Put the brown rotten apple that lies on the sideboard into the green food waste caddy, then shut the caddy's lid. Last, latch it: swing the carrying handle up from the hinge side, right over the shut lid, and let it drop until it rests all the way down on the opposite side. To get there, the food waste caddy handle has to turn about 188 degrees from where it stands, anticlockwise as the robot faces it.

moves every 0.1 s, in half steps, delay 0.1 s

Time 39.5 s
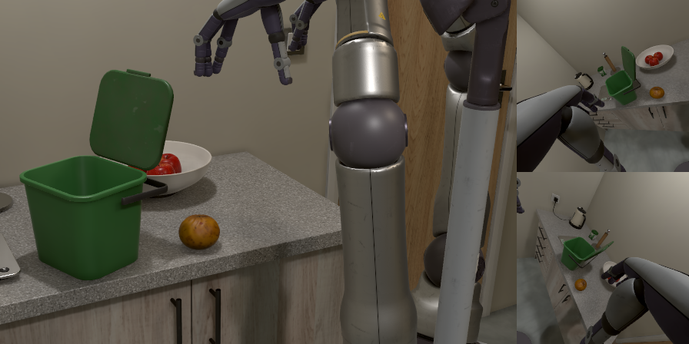C520 R534555576499600500412499547106t516488636i528615637m505616638r482616634 L499556517500600499588499453106t517512636i528385637m506384638r482384634

hold
R490510505
R477528511500502500500
R461548517500506497500
R448562521500506497500
R441574525500506500500
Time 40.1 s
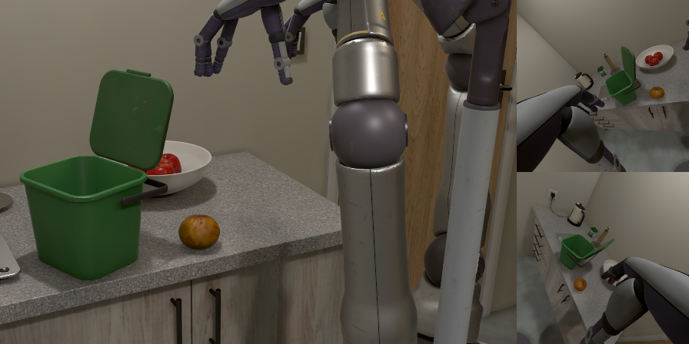C520 R527562579501600500413501550106t516488636i528615637m505616638r482616634 L499556517500600499588500453106t517512636i528385637m506384638r482384634

R438580528500508503500
R435584528502508501500
R435586528502508501500
R438586528500506503500
R438588528500506503500
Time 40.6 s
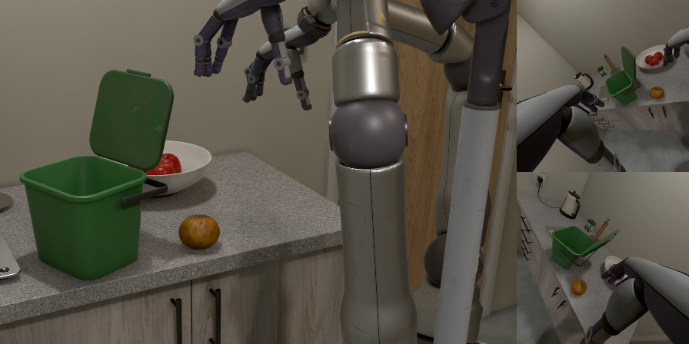C520 R511584587501600500417501555106t516488636i528615637m506616638r482616634 L499556517500600499588500453106t517512636i528385637m506384638r482384634

R438590528500506503500
R438590528500506503500
R440590530500506503500
R440588530499506504500
R438588528499506504500
